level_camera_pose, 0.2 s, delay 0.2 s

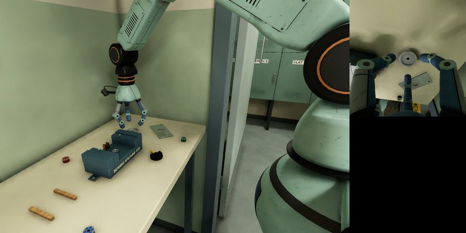R -174 306 698, 0 100 0, 61 0 79, 60, tips 0 -38 147, 33 19 147, -33 19 147. Base. Camera 356, 0 38 93, 100 1 0
R457577424500600500561500579060t500500500i500500500m500500500 B500500500

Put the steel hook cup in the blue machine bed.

R458578425501600500566499575060
